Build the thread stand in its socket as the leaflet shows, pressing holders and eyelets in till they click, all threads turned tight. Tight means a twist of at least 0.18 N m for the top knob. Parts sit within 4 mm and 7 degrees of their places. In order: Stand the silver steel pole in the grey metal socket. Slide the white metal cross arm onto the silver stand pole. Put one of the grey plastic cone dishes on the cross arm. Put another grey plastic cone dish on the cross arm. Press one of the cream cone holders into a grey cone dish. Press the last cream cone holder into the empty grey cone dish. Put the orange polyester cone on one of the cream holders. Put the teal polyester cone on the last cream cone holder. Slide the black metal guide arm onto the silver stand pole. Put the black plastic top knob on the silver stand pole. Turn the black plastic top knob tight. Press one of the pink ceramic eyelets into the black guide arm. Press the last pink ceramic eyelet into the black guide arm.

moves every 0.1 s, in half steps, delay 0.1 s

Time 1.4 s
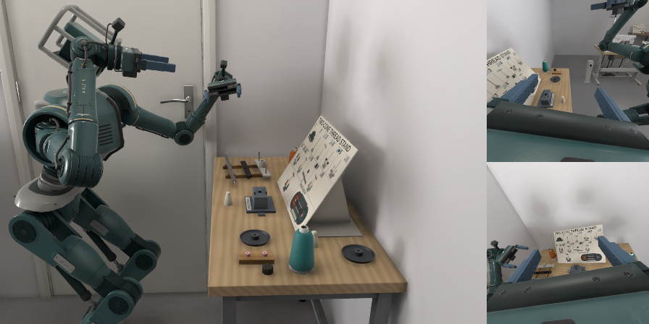C519 R454532528593516533532506405110e409584467 L482569618502518402402520502110e436620677

hold
B501499501
B502496502
B504492505
B507487508
B509483511
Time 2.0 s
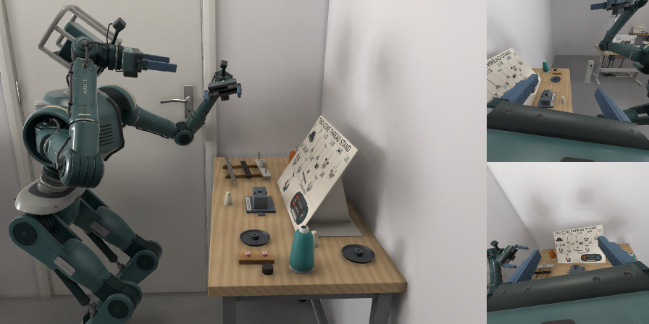C519 R455532527593516533533506406110e410584465 L482569617503518402402520501110e436620676

B511479513
B513476515
B515473516
B517470518
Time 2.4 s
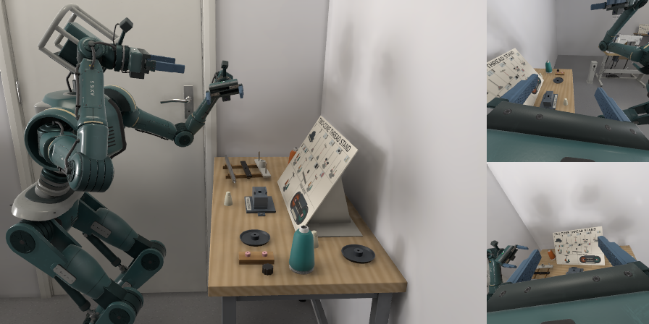C519 R461532522592516537536506407110e419584459 L485569613506518402402520497110e436620670

B518467520
B520465522
B521464523
B521462524
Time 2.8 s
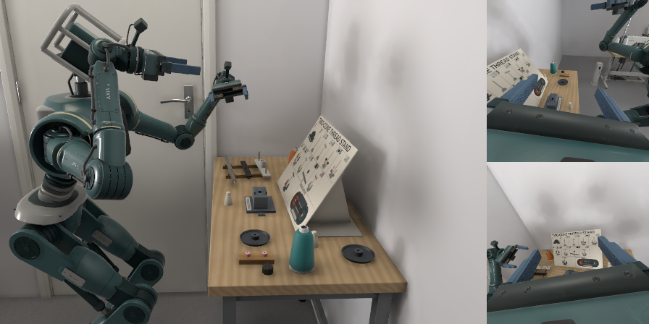C519 R471532514589516542541506409110e433584449 L490569606512518402402520492110e438620660

B521461524
B522461524
B522462524
B522462524
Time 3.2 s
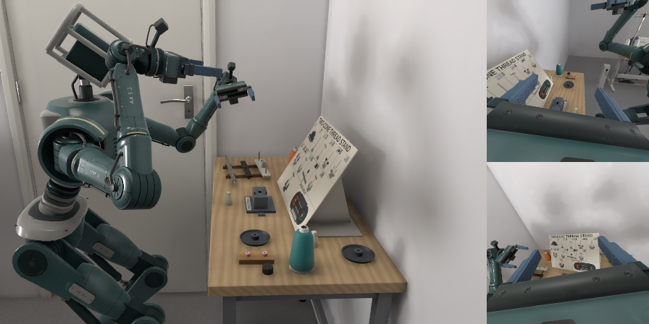C519 R484532505586516548548506412110e450584437 L496569599519518404403520485110e441620649

B521462523
B520464522
B519466521
B518469520
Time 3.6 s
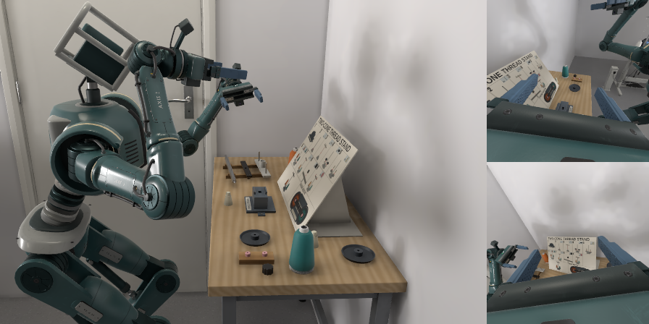C519 R497532498583516554553506416110e468584428 L503569592525518405404520478110e444620638

B516471519
B514474517
B512477514
B510481511
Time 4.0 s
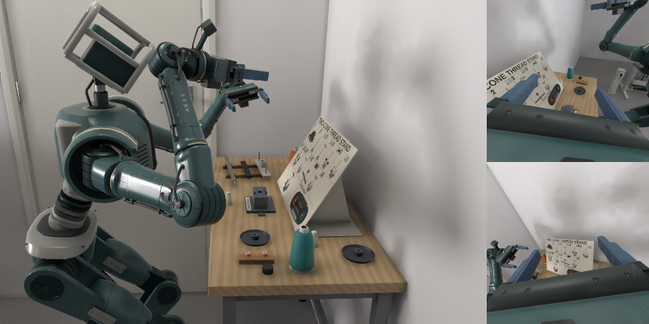C519 R508532493580516558558506419110e483584421 L509570587531518407406520473110e447620630

B508485509
B506489507
B504493505
hold
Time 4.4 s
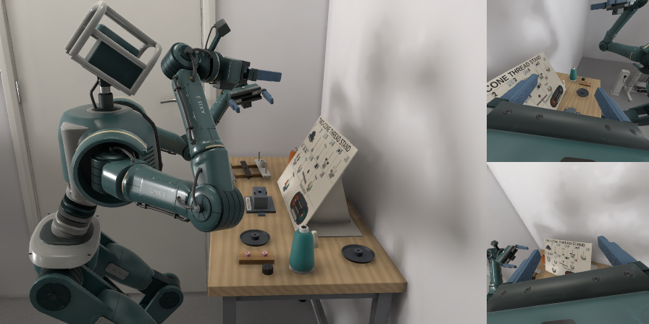C519 R514532490578516561560506421110e491584418 L512569584533518408407520470110e449620626

hold
hold
R500496500 L500496500
R500486500e500486500 L500486500e500486500
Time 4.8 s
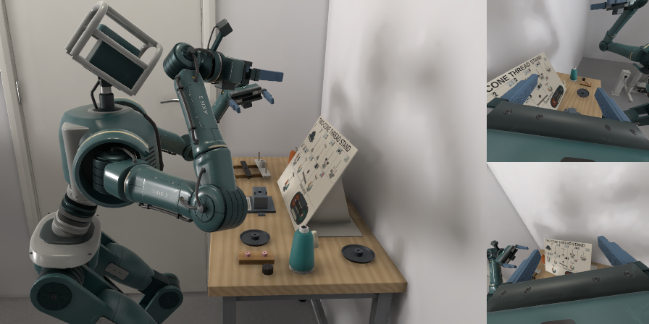C519 R514532490578516561561506421110e492584417 L512569584534518408407520470110e449620625

R500470500e500470500 L500470500e500470500
R500454500e501456502 L500454500e501456502
R500448500e503450503 L500448500e504452502
R500454500e503454503 L500454500e503456500
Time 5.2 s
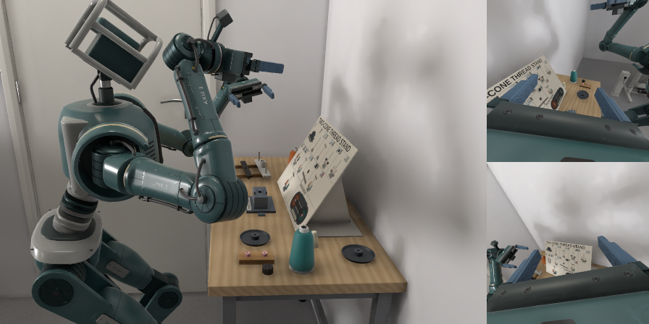C519 R514526490578516561561506421110e492578418 L512563584534518408407520470110e450614625

R500460500e500460500 L500460500e500460500
R500462500e499462498 L500462500e499462498
R500458500e500458500 L500460500e500458500
R500458500e500458500 L499458498e500458500
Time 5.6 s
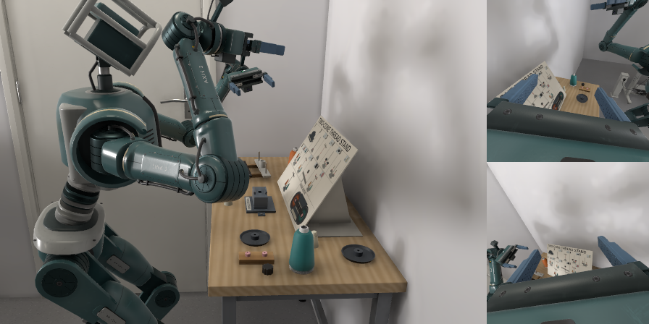C519 R514517490578516561561506421110e492569418 L512554584534518408407520470110e450605625

R500460500e500460500 L500458500e500458500
R500460500e499460498 L500460500e500460500
R500466500e497466497 L500468500e497466500
R500482500e496480495 L500482500e493478498
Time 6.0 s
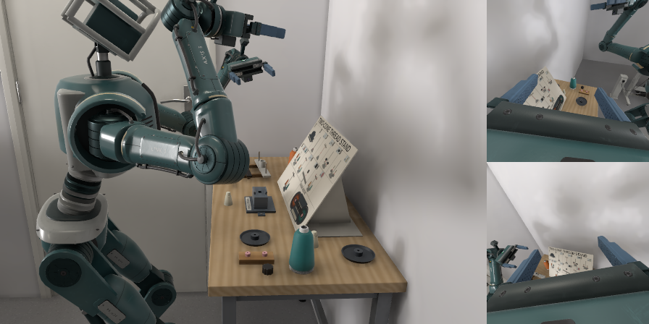C519 R514508490578516561561506421110e492560418 L512545584534518408407520470110e450596625

hold
hold
hold
hold
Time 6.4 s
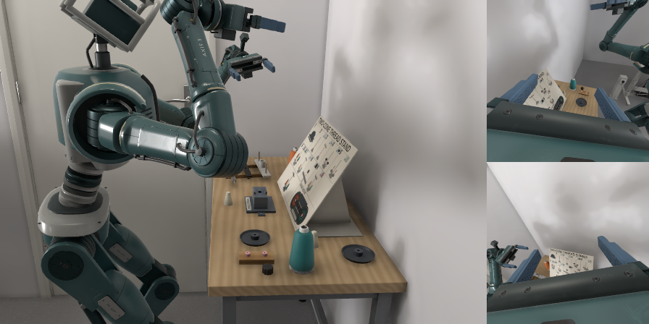C519 R514506490578516561561506421110e491558417 L512543584534518408407520470110e449594625

R498500501498500501460 L500500500500500500460
R498512504495498504460 L497512505507498502460
R498528510491494508460 L493530514515498503460
R495550519483490514460 L488558526531496506460
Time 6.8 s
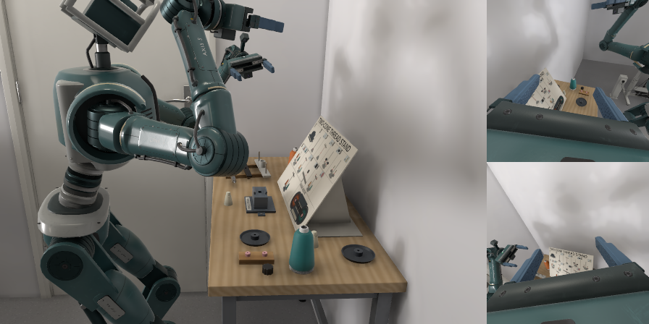C519 R514507490577518561561506421097e492557417 L512544584534520408407520470099e449593626

R492568528478488521460 L482584538543492508460
R490578532475486523465 L479602549553490510460e443492548
R489582530472486523500 L475612555557490512468e433486554
R490582529472486523500 L475612557559490511500e427476556
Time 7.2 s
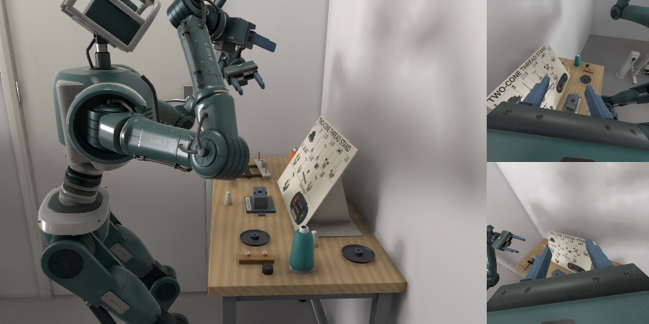C519 R512520495569536563567503426061e492559418 L508560592537547419407523471063e440593633

R489580530472486523500e501496502 L475612557559490511500e427472550
R488580529471486524500e501492502 L475612560560490512500
R488578526474486525500e506498510 L472610560560490512500
R489578527474486525500e508496509 L473608562557490512500
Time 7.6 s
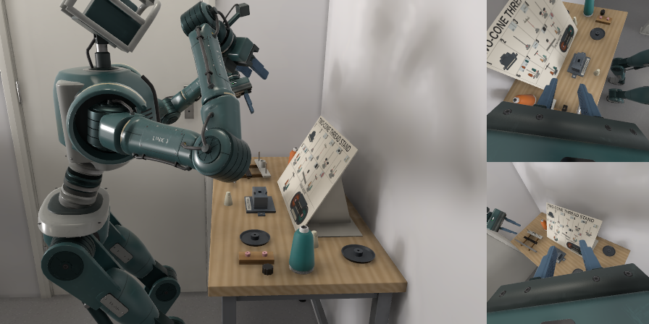C519 R510537501554560559574500433044e493559419 L503584604536578450407527475040e425588642

R491574526475486523500e507496512 L473606562557490512500
R493556519480490517500e509498514 L473604562560490512500
R495538512486492512500e509504514 L473602562560490512500
R497520505 L472602560559490511500
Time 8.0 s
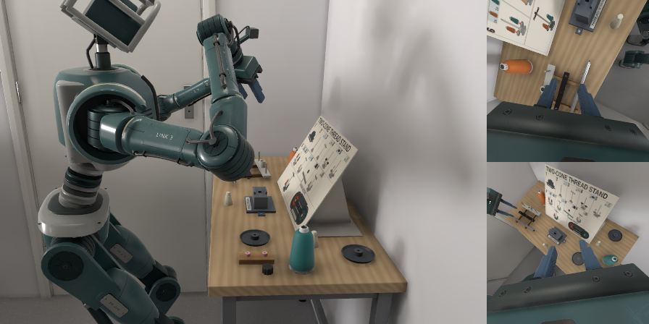C519 R508552507539577551580500440044e495559422 L497607616530595490406528479040e417587645

L470596561559490511500
R500500500500500500500 L472588557556490511500
L477580551549492509500
L484558537536494506500
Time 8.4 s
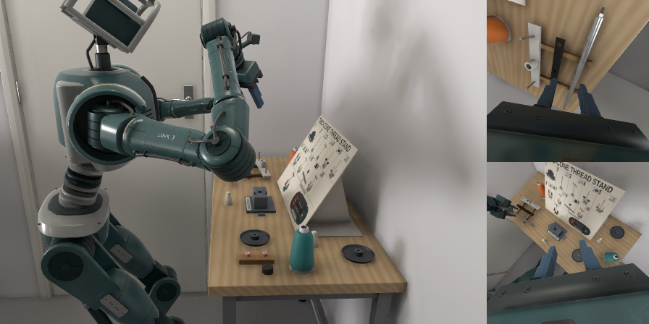C519 R507554507536579550581500441044e495560423 L491628629521593531405527484040e414590645

L491536523524496504500
L496514511
L498504504
L498500501500500500500
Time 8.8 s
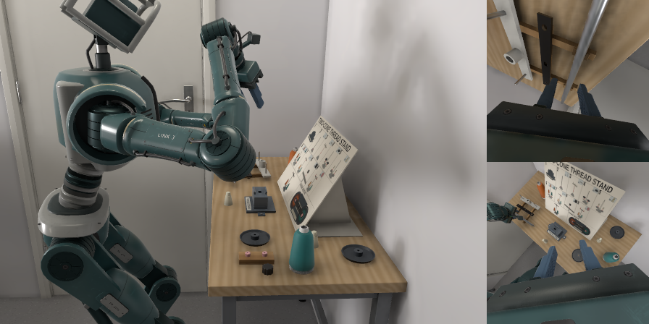C519 R507554507536579550581500441044e495560423 L489637634516586549405526486040e414593644

L500500500
L500502500
L500508503
L501518507501498502500
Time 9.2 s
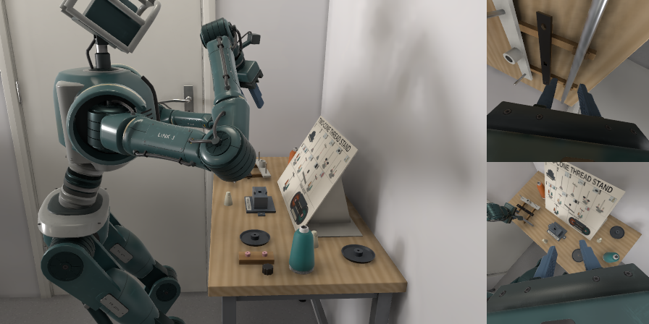C519 R507554507536579550581500441044e495560423 L489637635516586549405526486040e414593644

L502532512
L502540512
L499536508
L501526504
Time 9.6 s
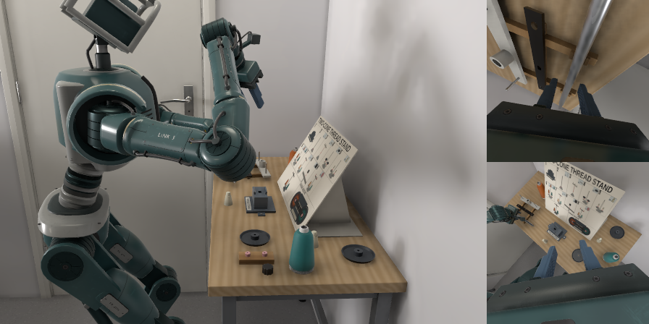C519 R507554507536579550581500441044e495560423 L489644637515585550404526485040e413594643

hold
L501504502
hold
hold
L500500500500500500460
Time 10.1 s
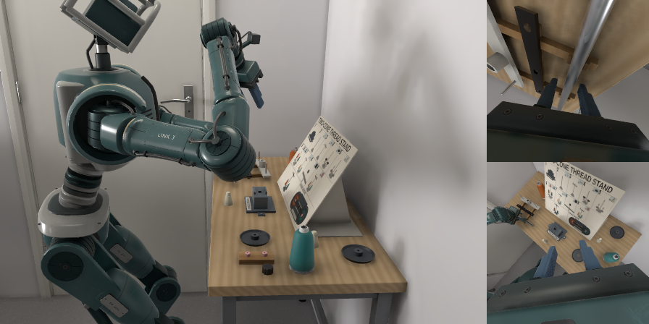C519 R507554507536579550581500441044e495560423 L489646637515585550404526485040e413595643

hold
hold
hold
hold
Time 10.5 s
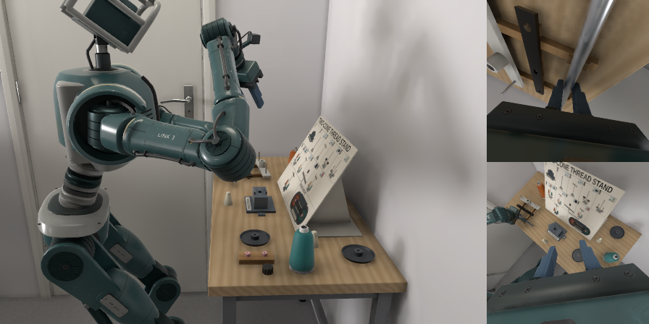C519 R507554507536579550581500441044e495560423 L489646637515585550404526485016e413595643

hold
L500498500
L500486500
L500470497497500500500
L503444485492500499500
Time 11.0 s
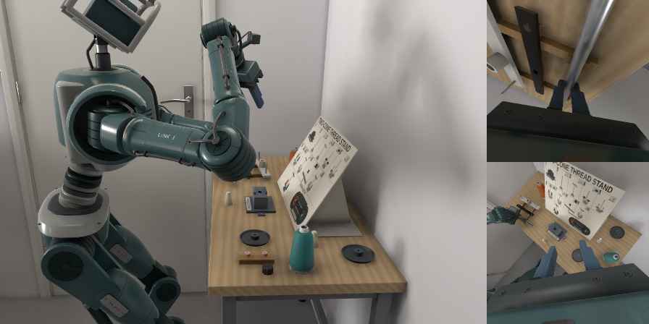C519 R507554507536579550581500441044e495560423 L489646637515586549404526485015e413594643

L509428467483502501500
L517426436469506503500
L524436407454508504500
L529438395447508505500e548496489
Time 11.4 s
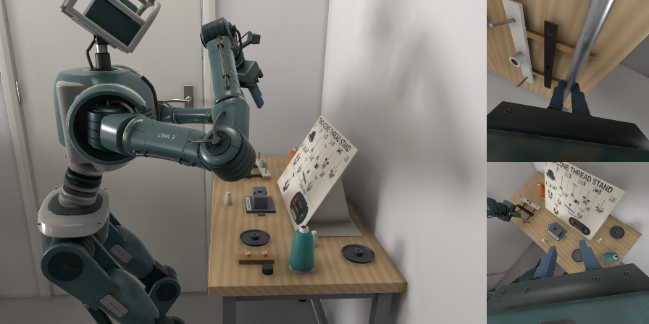C519 R507554507536579550581500441044e495560423 L491632630516591537404523484015e416591644

L530438396443508504500e548484491
L534434401440508500500e542480494
L538434405438508500500e541496487
L544436406436510499500e544508478
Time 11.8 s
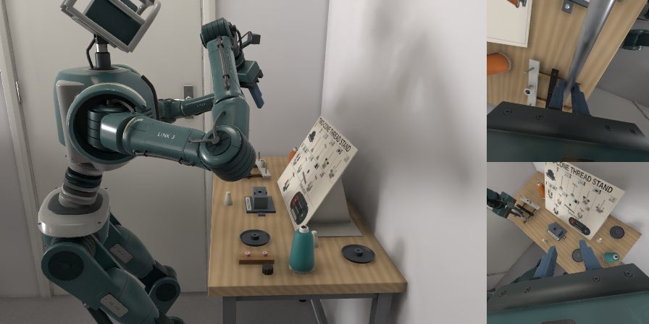C519 R507554507536579550581500441044e495560423 L497619609515599498403515483015e425589642

L546440402436512499500
L544444397438514497500
L545448392438514497500
L542450389438514500500
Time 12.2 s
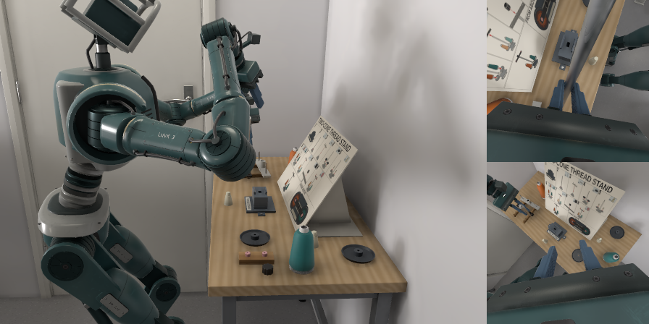C519 R507554507536579550581500441044e495560423 L507606588514587453401508486015e435592636

L538450390439512502500
L529456397443508504500
L520468412450502506500
L510494447470500504500
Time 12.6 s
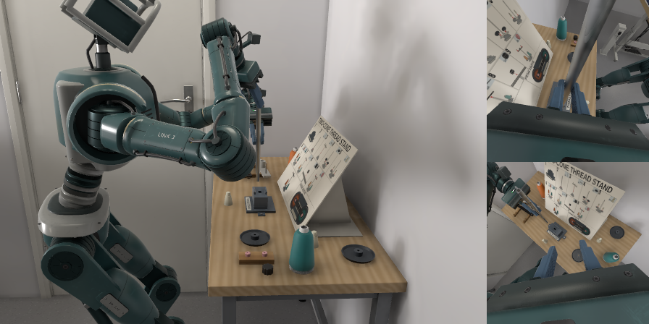C519 R507554507536579550581500441044e495560423 L515596566508558419400503492015e445599625

L505516481
L500516497
L498508501
hold
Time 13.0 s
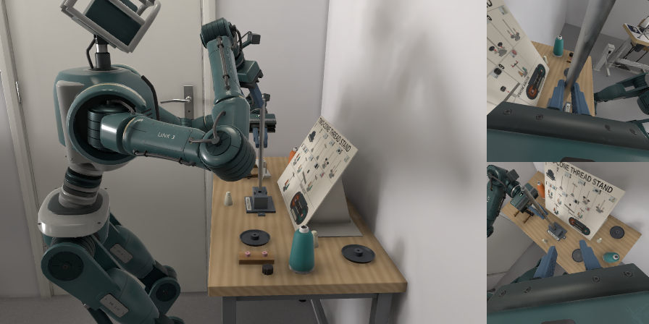C519 R507554507536579550581500441044e495560423 L517597559507547412400500492015e446603621

hold
L500504500500498500500
L500510500500496500500
L500514500
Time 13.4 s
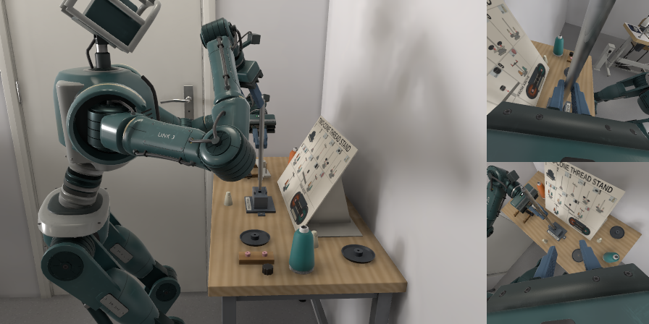C519 R507554507536579550581500441044e495560423 L517597559507547412400500492015e445603621

L500514500e494512492
L500514500
L499514498
R500500500
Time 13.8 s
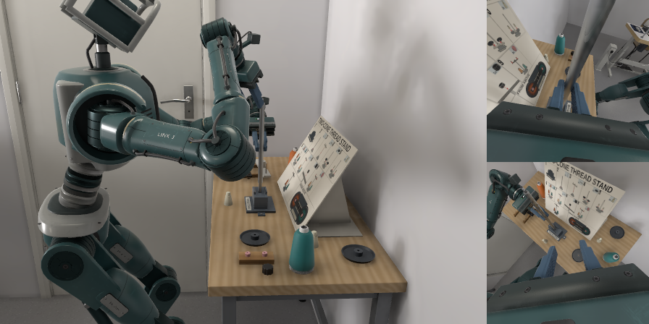C519 R507554507536579550581500441044e495560423 L516600559509547412400501490015e444605620

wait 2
L500508500
L500500500500500500500
L500492500
L500486500
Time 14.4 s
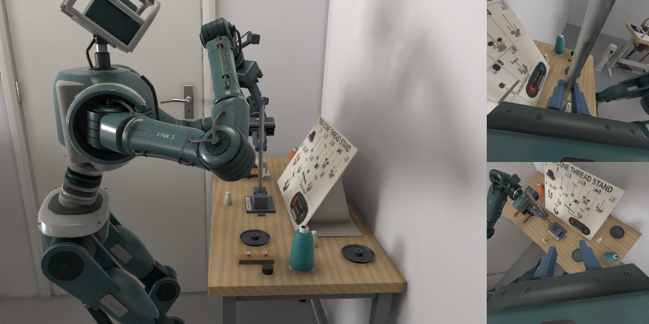C519 R507554507536579550581500441044e495560423 L516600559509547412400501490015e444605620

hold
L500494500
hold
hold
hold
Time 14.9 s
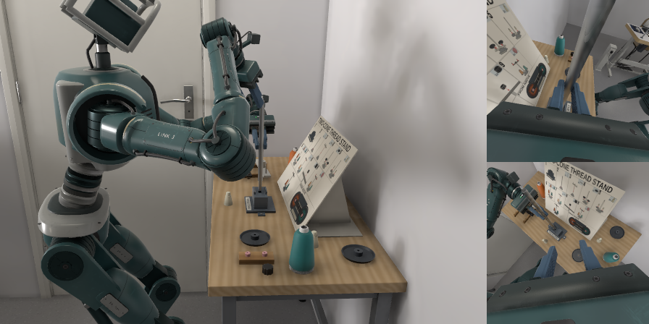C519 R507554507536579550581500441044e495559423 L516598559509547412400501490015e445604621

L499500498498498501500
L500504497
L500508500
L500510500
L500510500
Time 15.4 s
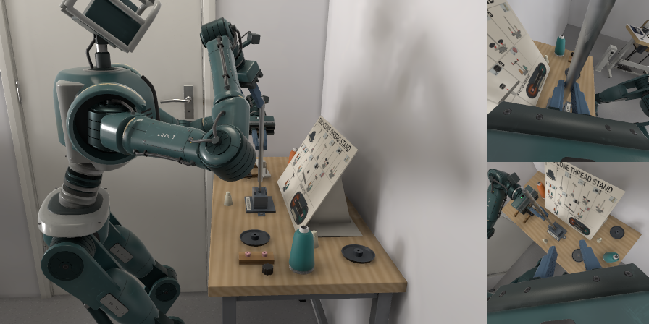C519 R507554507536579550581500441044e495559423 L516599559509546412401500490015e444605620

L500510500
L500510500
L500508500
hold
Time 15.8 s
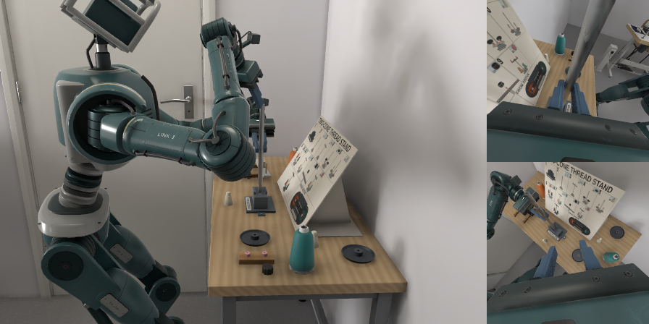C519 R507554507536579550581500441044e495560423 L516601559509546412401500490015e443606620

hold
hold
L500506500
L500514500
L500522500
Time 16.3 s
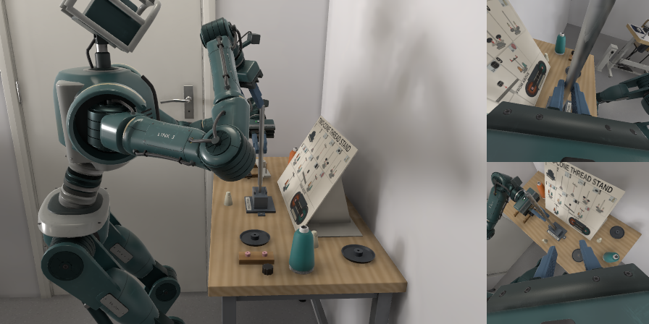C519 R507554507536579550581500441044e495559423 L517602559509546412401500490015e443606620

L498524501
L500522500
L500518500
L500510500
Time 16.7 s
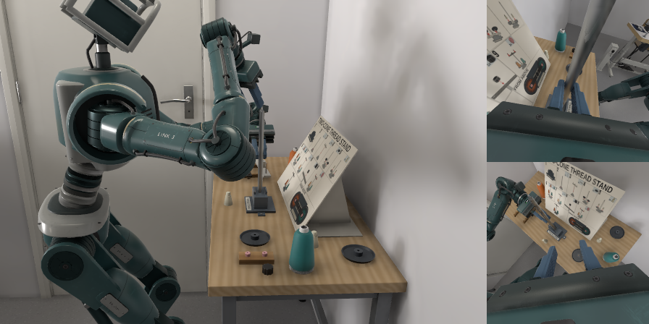C519 R507554507536579550581500441044e495559423 L516606559510546412401500489015e442607620

hold
hold
L500502500500500500535
hold
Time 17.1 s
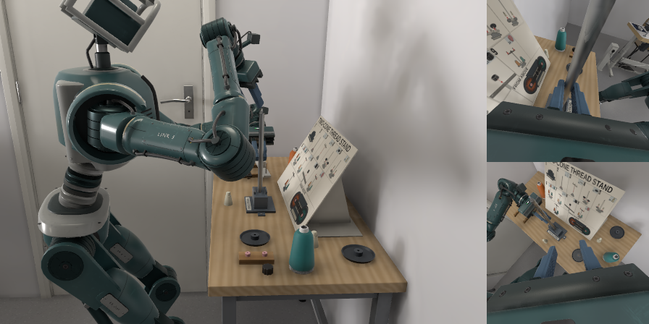C519 R507554507536579550581500441044e495559423 L516607559509546412401500490015e441608620

hold
hold
L500498500
hold
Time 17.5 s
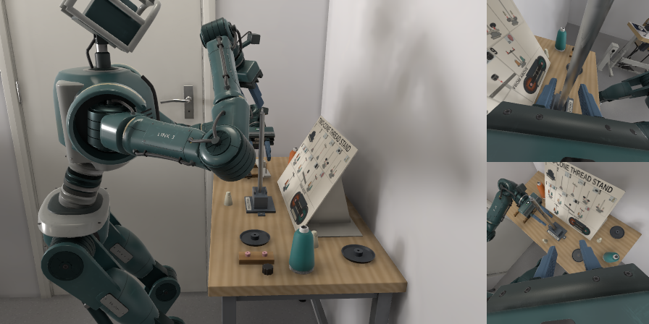C519 R507554507536579550581500441044e495560423 L516608559509546412401500489047e441608620

hold
hold
hold
hold
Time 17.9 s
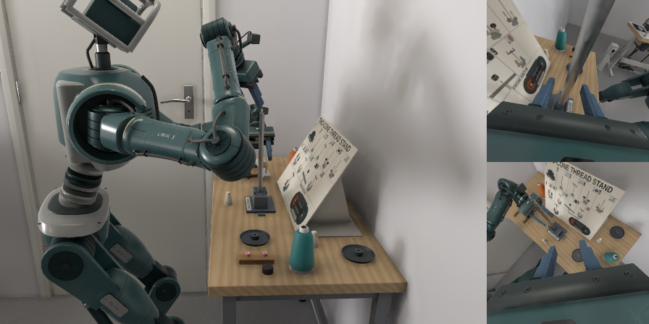C519 R507554507536579550581500441044e495560423 L516608559509546412401500490050e441608620

L500494506
L499488517
L498478535
L498470559501496502500
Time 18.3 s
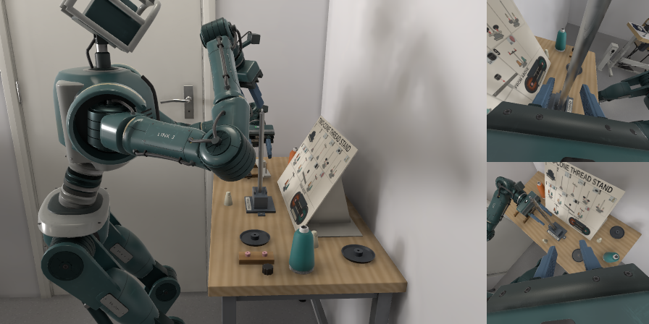C519 R507554507536579550581500441044e495559423 L516606561509546412401500490050e441607620

L498480582504484502500
L504512598507468505500
L509536607508458506500
L512544610509454508500e435502534
